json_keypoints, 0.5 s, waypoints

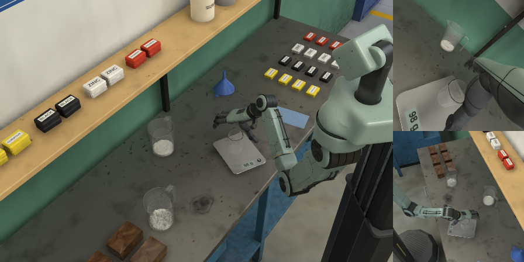R 250 -549 111, 0 0 -100, 80 -60 0, 115, tips 20 -44 126, 27 155 126, 5 156 127, -16 156 123. Camera 572 836 1539, -8 -71 -70, -99 13 -3
{"arm": {"points": [250.7, -549.2, 230.6, 196.4, -508.1, 110.8, 304.1, -589.8, 110.3], "thumb": [19.7, -43.7, 125.9], "index": [27.0, 155.5, 126.2], "middle": [5.5, 156.0, 127.0], "ring": [-16.2, 156.3, 122.7]}}

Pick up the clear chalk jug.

{"arm": {"points": [273.1, -541.0, 290.4, 233.8, -480.0, 173.3, 341.5, -561.7, 172.6], "thumb": [19.6, -43.7, 125.8], "index": [26.9, 155.7, 126.1], "middle": [5.5, 156.1, 127.0], "ring": [-16.1, 156.5, 122.6]}}
